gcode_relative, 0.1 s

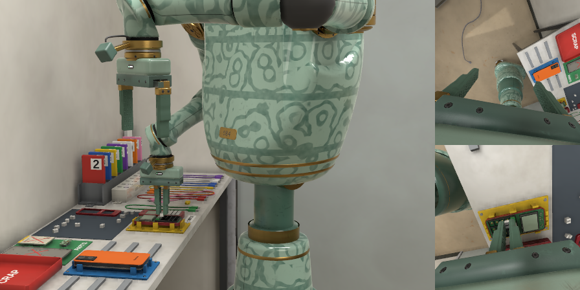R 114 -327 54, 0 0 -100, 67 -74 0, 8. L 441 134 360, 0 0 -100, 0 -100 0, 110. Base. Camera 1001 1070 503, -60 -78 -16, -79 61 0

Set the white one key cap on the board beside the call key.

T1 G91 G1 X-0.4 Y-0.7 Z-3.4 A0.0 B0.0 C0.0 S6.3
